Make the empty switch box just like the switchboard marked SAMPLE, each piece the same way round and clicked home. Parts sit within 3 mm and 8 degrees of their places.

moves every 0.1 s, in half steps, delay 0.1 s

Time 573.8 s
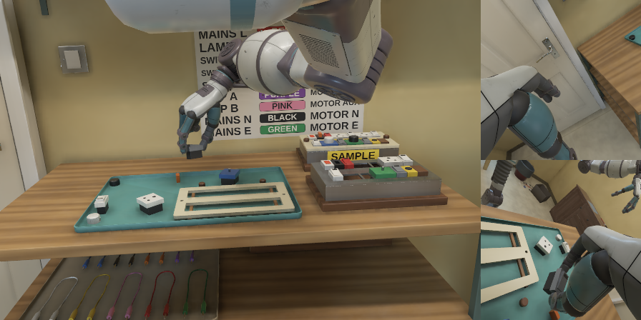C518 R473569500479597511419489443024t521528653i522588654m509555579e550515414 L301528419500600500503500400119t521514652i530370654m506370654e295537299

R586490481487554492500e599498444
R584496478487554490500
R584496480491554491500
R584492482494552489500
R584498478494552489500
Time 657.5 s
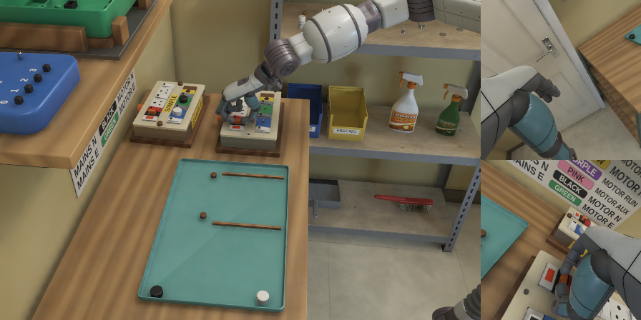C539 R499719567496600499401497514007t524538633i527575635m509556578e632629593 L536665300500600500599500487119t521514652i530370654m506370654e652674276

hold
hold
hold
R500496498t501506498i501494498
Rt500502499i500498499
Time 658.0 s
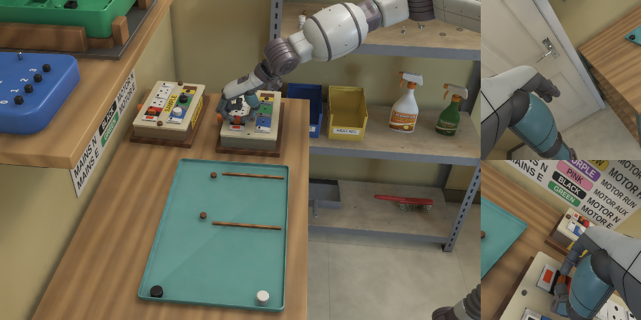C539 R499718567496600499401496514007t524538634i527574636m509556578e632629593 L536664301499600500599501487119t521514652i530370654m506370654e652674276

R500496500t500499500i500501500
R500496500
R500492500t500498500i500502500
R500486500t500497500i500504500m500499503
R502474500t500495500i499507500m500499508
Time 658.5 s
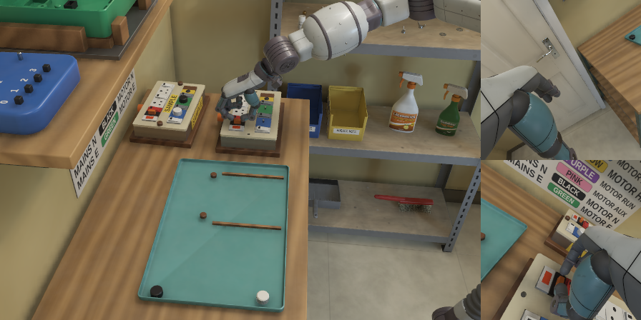C539 R498716567496600499401496514010t524536634i527577635m509555579e632628593 L536664301499600500599500487119t521514652i530370654m506370654e652674276

R502468500t500495500i499508500m500498509
R500476500t500498500i499505500m500499509
Rm500500507
hold
hold
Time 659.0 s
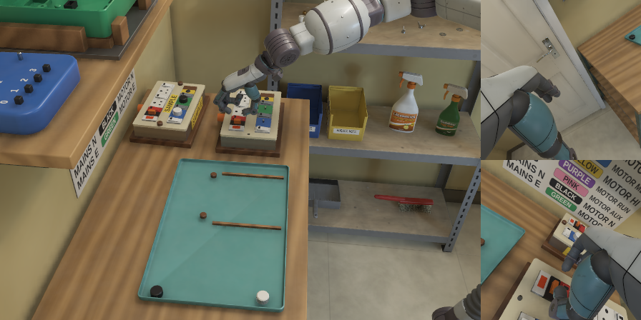C539 R499712567496600499401496514016t524532634i525584635m509554592e633627594 L536664301499600500599500487119t521514652i530370654m506370654e652674276

R494496478t500499500i500501500
R486492454t500497500i500503500e478498492
R478492424e462504484
R470494404502500500500e450510478
R465502386e438518470
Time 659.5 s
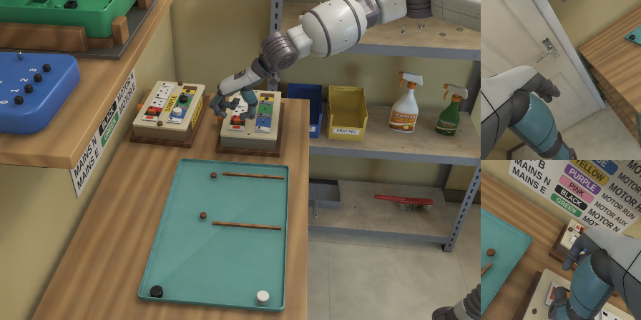C539 R494710551496600500401496514020t524530634i525587636m509554592e627627591 L536664301500600499599500487119t521514652i530370654m506370654e652674276

R461502374e430522464
R459498372e426522458
R461500370500498500500e424522452
R461500370e422520448
R461500370e420520442
